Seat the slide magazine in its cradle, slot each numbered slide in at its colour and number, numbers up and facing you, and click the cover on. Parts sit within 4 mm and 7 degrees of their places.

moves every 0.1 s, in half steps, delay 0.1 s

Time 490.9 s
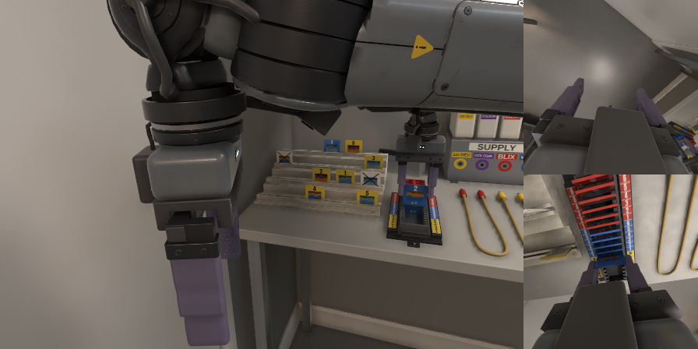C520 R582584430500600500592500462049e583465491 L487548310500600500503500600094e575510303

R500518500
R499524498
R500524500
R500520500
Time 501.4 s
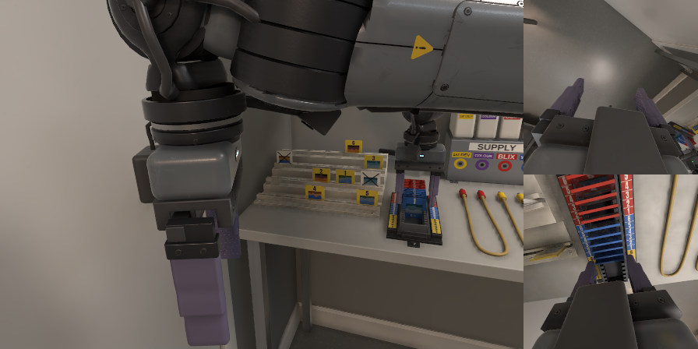C520 R581586427500600500592500462056e580467489 L487548310500600500503500600094e575510303

R490424548
R486440573
R482464592
R478482599
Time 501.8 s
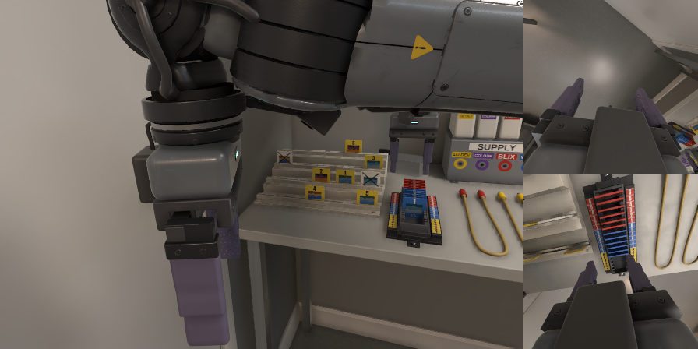C520 R579570437500600500592500462056e591454498 L487548310500600500503500600094e575510303

R478488604
R477488602
R478490604
R478490604
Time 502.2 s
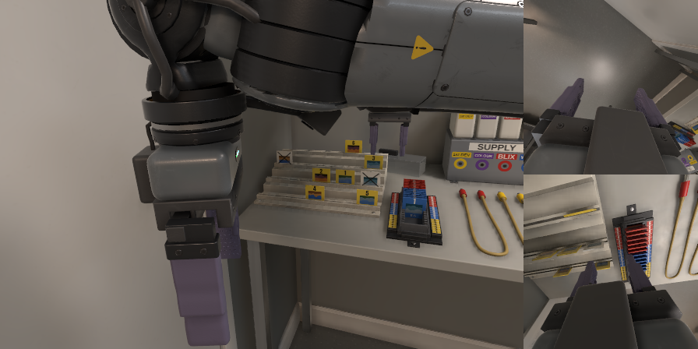C520 R574566460500600500592500462056e606443503 L487548310500600500503500600094e575510303

R477488602
R479488601
R479490601
R480496597
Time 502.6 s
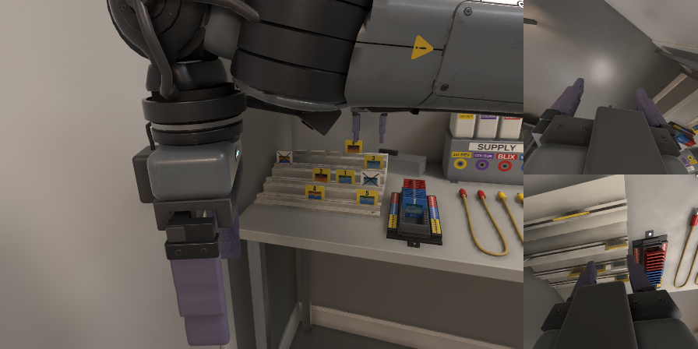C520 R569564483500600500592500462056e614438503 L487548310500600500503500600094e575510303

R480504586
R486514562
R494524530
R497522510
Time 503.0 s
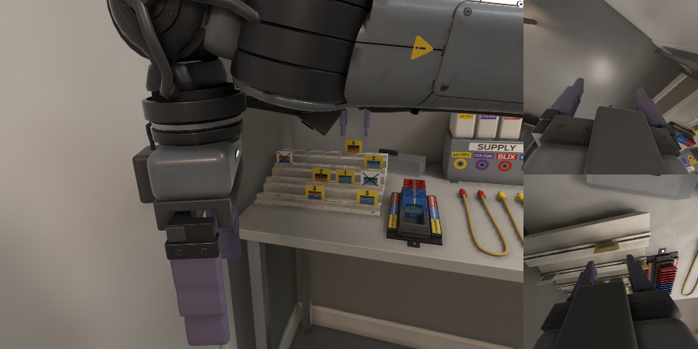C520 R565565501500600500592500462056e613438503 L487548310500600500503500600094e575510303

hold
hold
hold
R499514498
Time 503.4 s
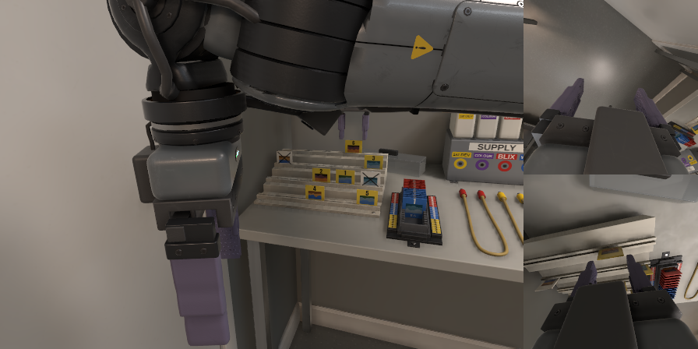C520 R565567502500600500592500462056e611439503 L487548310500600500503500600094e575510303

R500528500
R501532497
R500528500
R500518500
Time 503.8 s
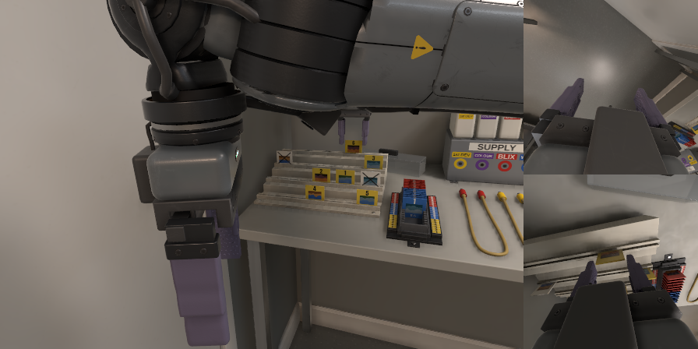C520 R565572502500600500592500462056e608442503 L487548310500600500503500600094e575510303

hold
hold
R500500500500500500491
hold
hold
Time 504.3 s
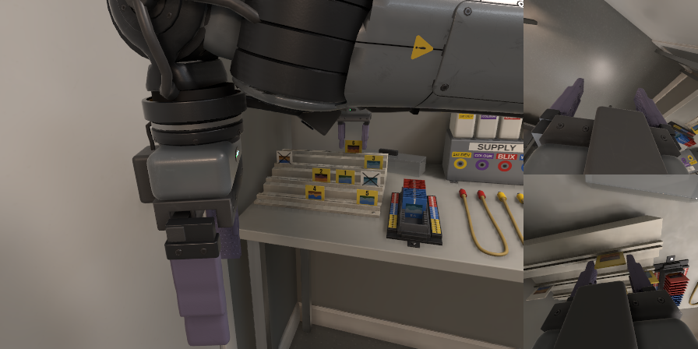C520 R565575502500600500592500462056e607443503 L487548310500600500503500600094e575510303

hold
R500498500
R500486500
R501470497
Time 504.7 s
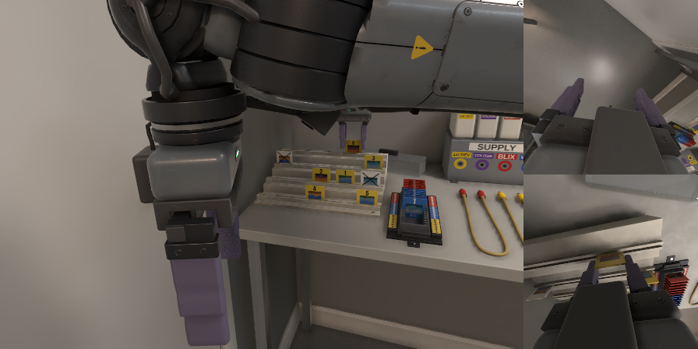C520 R565575502500600500592500462049e607443503 L487548310500600500503500600094e575510303

R502446489
R505430473
R512444440
R519472410
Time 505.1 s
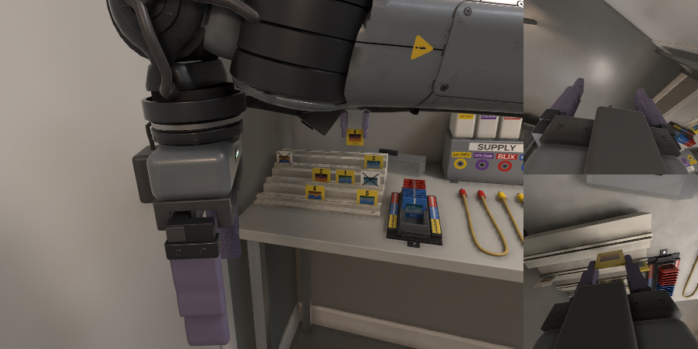C520 R565563499500600500592500462049e614437503 L487548310500600500503500600094e575510303

R520498395
R521510393
R521516393
R523516392
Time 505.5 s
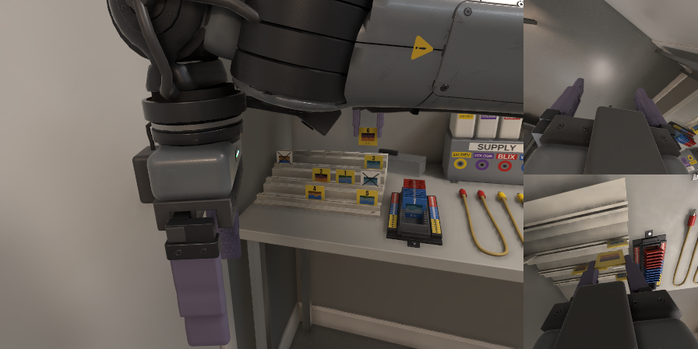C520 R569561478500600500592500462049e614437503 L487548310500600500503500600094e575510303

R521516393
R521516393
R521514393e433544484
R521516393e424552477
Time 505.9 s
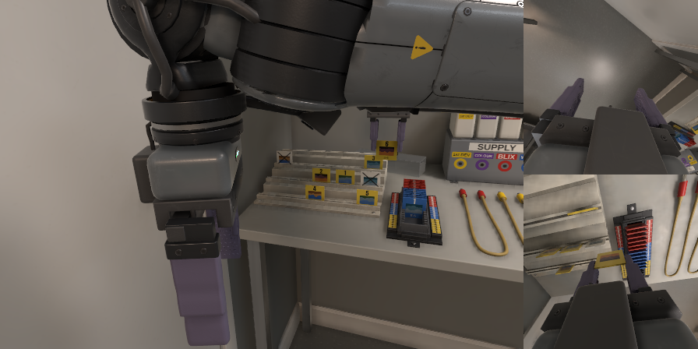C520 R574565454500600500592500462049e605445502 L487548310500600500503500600094e575510303

R518524398e418560468
R521538405
R515558429
R507572455
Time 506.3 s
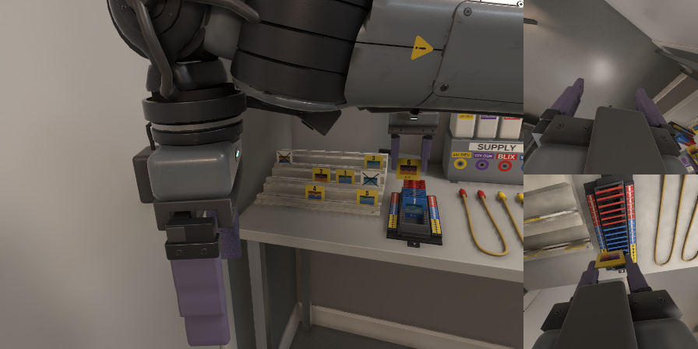C520 R579570431500600500592500462049e587458495 L487548310500600500503500600094e575510303

R503558480
R501538496
R501518502
hold
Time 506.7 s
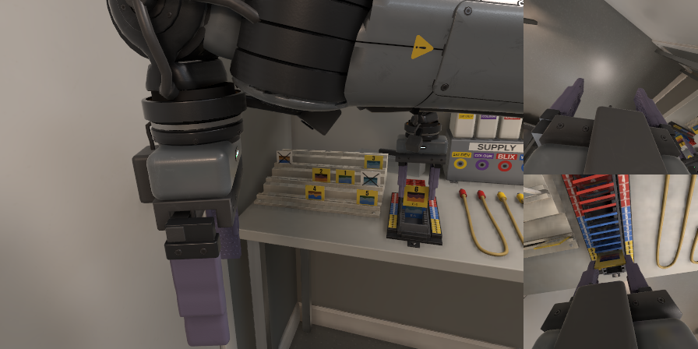C520 R580583425500600500592500462049e581468489 L487548310500600500503500600094e575510303

hold
hold
R500502500
R499506498
R499512498
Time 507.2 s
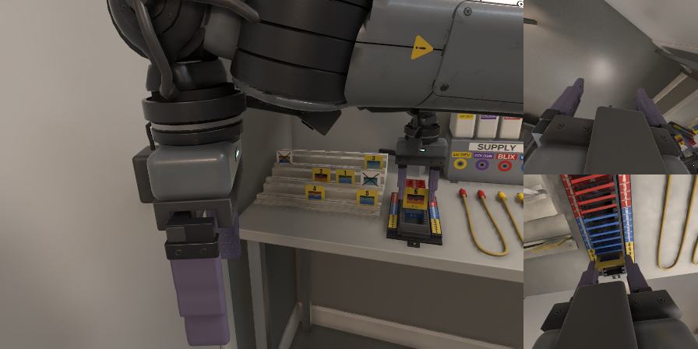C520 R580584425500600500592500462049e581469489 L487548310500600500503500600094e575510303

R500518500
R501524502
R500524500
R499520498
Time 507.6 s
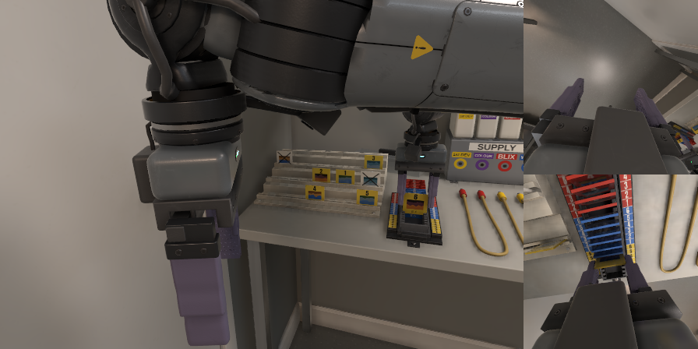C520 R580588425500600500592500462049e581471487 L487548310500600500503500600094e575510303

R500512500
R500506500
hold
hold
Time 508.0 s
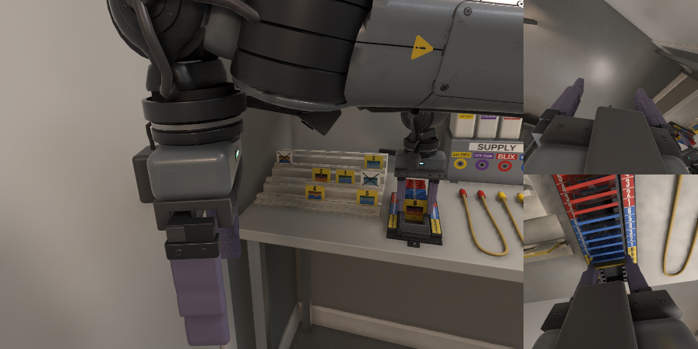C520 R580591425500600500592500462049e580472486 L487548310500600500503500600094e575510303

hold
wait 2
R498500501500500500507
hold
hold
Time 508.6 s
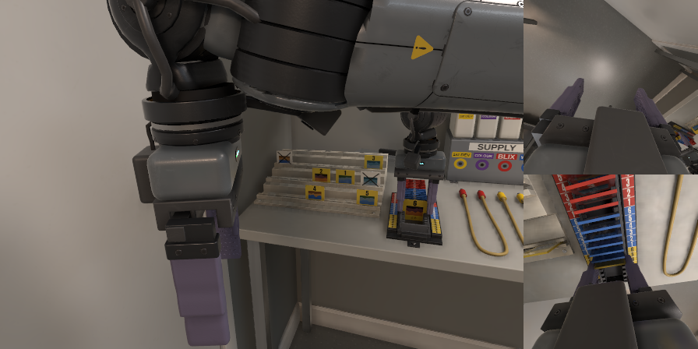C520 R580591425500600500592500462049e580472486 L487548310500600500503500600094e575510303

hold
R500496500
R500484500
R500468500
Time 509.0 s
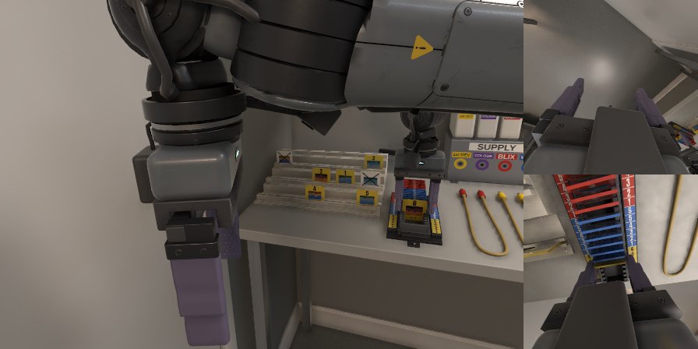C520 R580590425500600500592500462056e580472486 L487548310500600500503500600094e575510303

R499446503
R489434510
R467440531
R446462549
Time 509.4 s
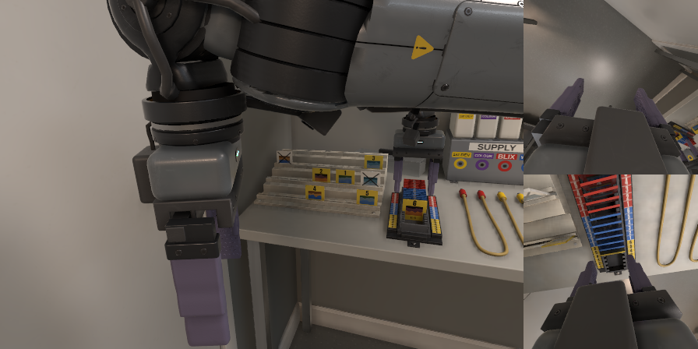C520 R578578427500600500592500462056e582466490 L487548310500600500503500600094e575510303

R436498559
R434524560
R441534555
R452532543e488498496
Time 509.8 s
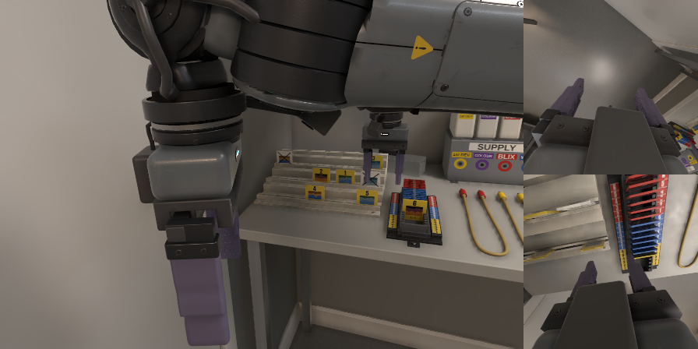C520 R564578439500600500592500462056e584459494 L487548310500600500503500600094e575510303

R472528523
R490522508
R501512502
hold
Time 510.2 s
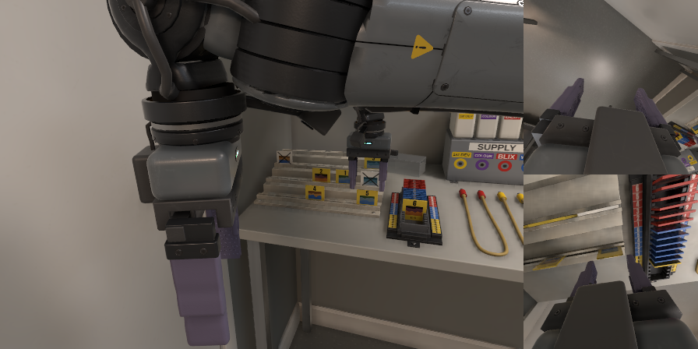C520 R559584444500600500592500462056e582460492 L487548310500600500503500600094e575510303

hold
hold
R499514498
R500528500
R500532500
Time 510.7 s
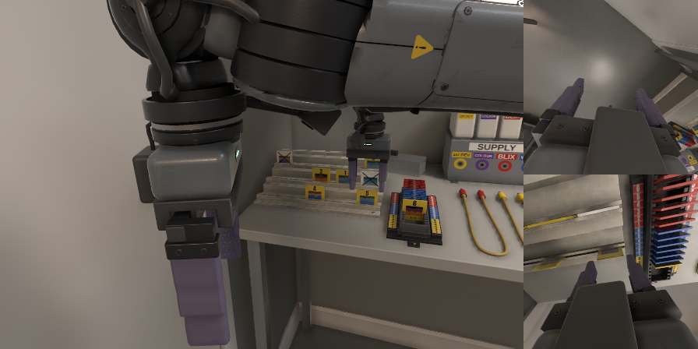C520 R559585444500600500592500462056e582461492 L487548310500600500503500600094e575510303

R500528500
R500518500
hold
hold
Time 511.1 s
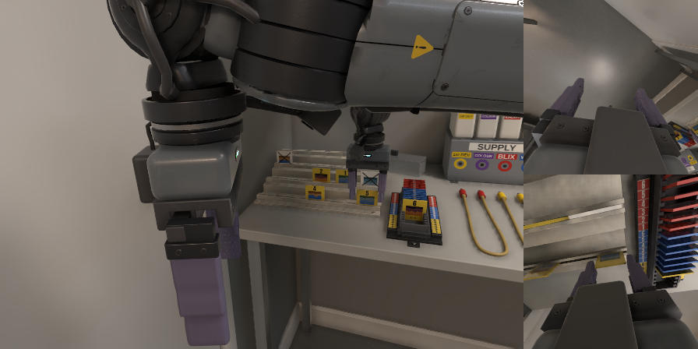C520 R559591444500600500592500462056e580465490 L487548310500600500503500600094e575510303

R500498500500500500490
hold
hold
hold
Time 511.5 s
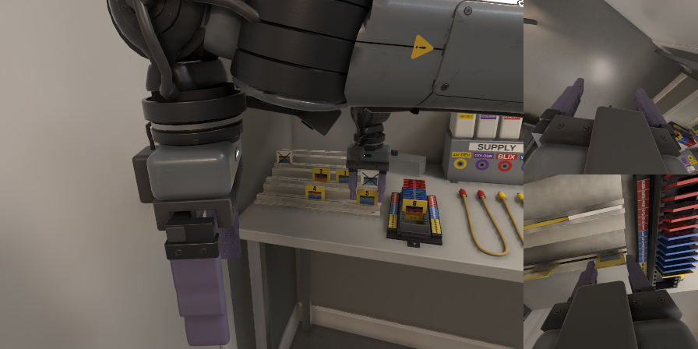C520 R559591444500600500592500462050e580465490 L487548310500600500503500600094e575510303

hold
R500488500
R501472497
R507450491
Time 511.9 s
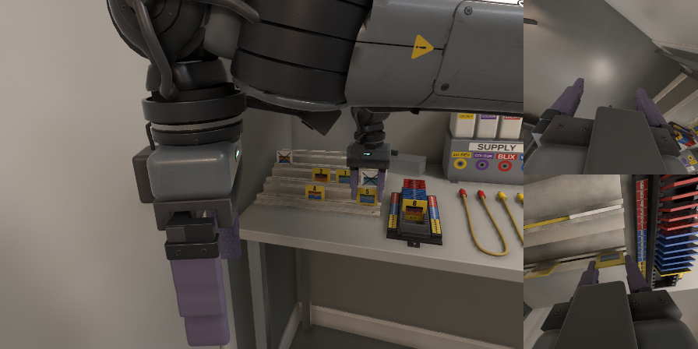C520 R559589444500600500592500462049e581464490 L487548310500600500503500600094e575510303

R517434481
R537436461
R554450442
R566470429
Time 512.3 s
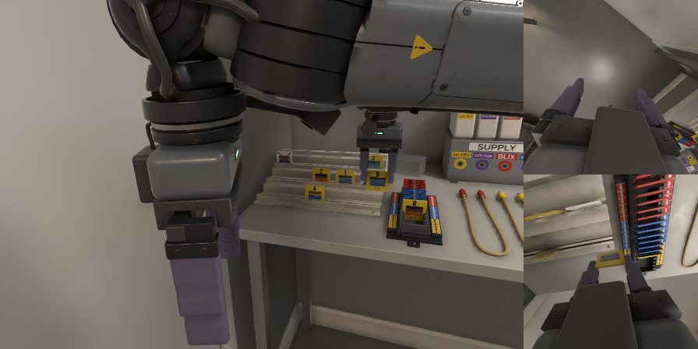C520 R565576437500600500592500462049e584459494 L487548310500600500503500600094e575510303

R568492429e478528480
R554526442
R535552462
R519550481
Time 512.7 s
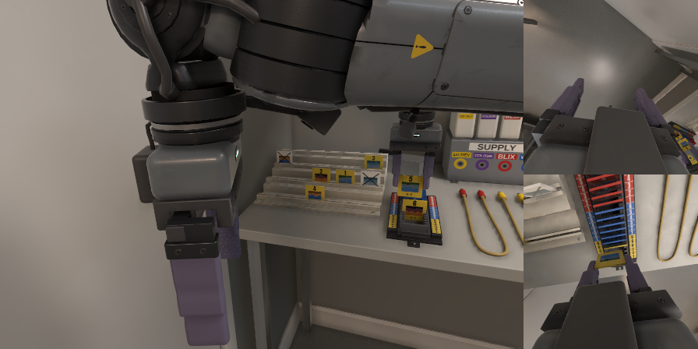C520 R577577424500600500592500462049e580464490 L487548310500600500503500600094e575510303

R506532494
R500516500
hold
hold
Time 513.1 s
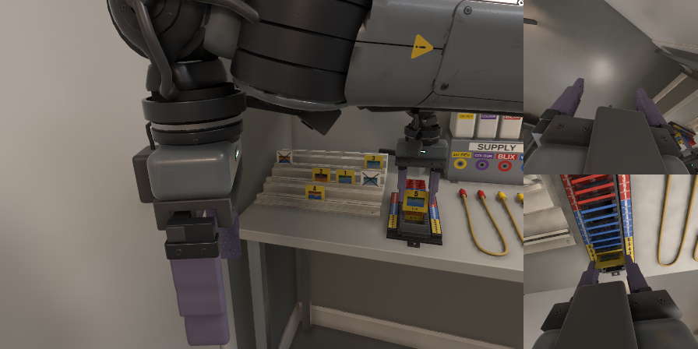C520 R579584422500600500592500462049e579470487 L487548310500600500503500600094e575510303

hold
R499502503
R499504503
R500512500
R502518499
R500522500
